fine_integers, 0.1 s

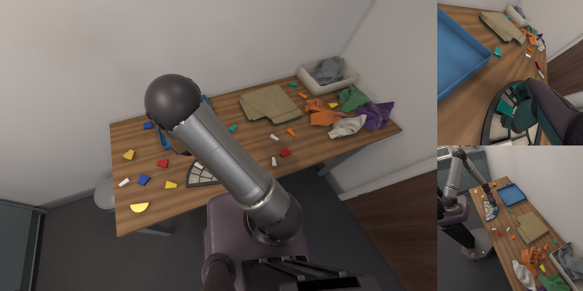R 392 165 38, 0 0 -100, 34 -94 0, 25, tips 15 19 124, 15 75 125, 7 43 74, -10 40 66, -21 39 60. Base. Camera 8 151 803, 49 -4 -87, -7 -100 0
39221,16453,3803,30917,5390,-22,2530,1453,1898,12403,1504,7519,12550,659,4336,7362,-984,3963,6571,-2144,3926,5955,0,0,0

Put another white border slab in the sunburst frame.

38041,21070,6860,30784,6083,-42,3593,1456,1119,12396,1505,8204,12543,657,4340,7375,-989,3989,6570,-2118,3927,5952,-1,-1,0
